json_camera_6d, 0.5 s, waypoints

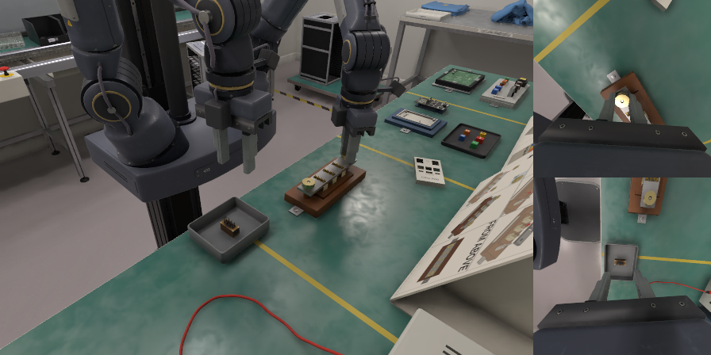R -50 -29 559, 0 81 59, 84 32 -44, 43. L 182 -54 761, -1 81 59, 16 58 -80, 23. Base. Camera 461, 0 -81 -59
{"right": {"position": [-0.050, -0.029, 0.559], "rotation": [0.549, -0.488, 0.679, 0.836, 0.324, -0.443], "gripper": 0.043}, "left": {"position": [0.182, -0.054, 0.761], "rotation": [0.987, -0.088, 0.133, 0.160, 0.580, -0.799], "gripper": 0.023}, "base": [0.000, 0.000, 0.000]}

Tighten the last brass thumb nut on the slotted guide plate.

{"right": {"position": [-0.050, -0.029, 0.559], "rotation": [0.549, -0.489, 0.679, 0.836, 0.324, -0.443], "gripper": 0.043}, "left": {"position": [0.182, -0.054, 0.761], "rotation": [0.960, -0.159, 0.232, 0.281, 0.565, -0.776], "gripper": 0.042}, "base": [0.000, 0.000, 0.000]}
